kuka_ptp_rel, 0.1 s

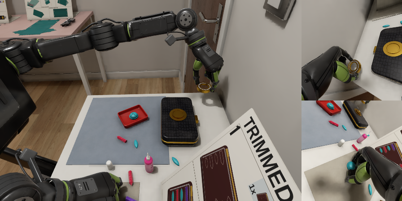R joints 86 57 -85 123 72 -59 30, 441 -138 1, 1 0 -100, 76 65 1, 15, tips 17 26 107, 17 68 109, 6 43 74, -10 40 66, -21 39 60. L joints 96 22 -77 28 100 -70 -36, 703 240 87, 1 0 -100, -78 63 -1, 28, tips 14 -17 124, 15 -76 125, 7 -46 63, -10 -43 56, -22 -42 51. Torso joints 235. Base. Camera 604 -295 475, -13 74 -66, 99 13 -5

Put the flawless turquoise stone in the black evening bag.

R: PTP_REL {A1 -0.04, A2 -0.03, A3 -0.01, A4 0.12, A5 -0.31, A6 -0.11, A7 0.51}
R: GRIP(16.5)
R: SET_thumb({thumb_x -0.1, thumb_y -3.7, thumb_z -0.4})
R: SET_index({index_x 0.1, index_y -0.8, index_z -1.1})
L: GRIP(13.7)
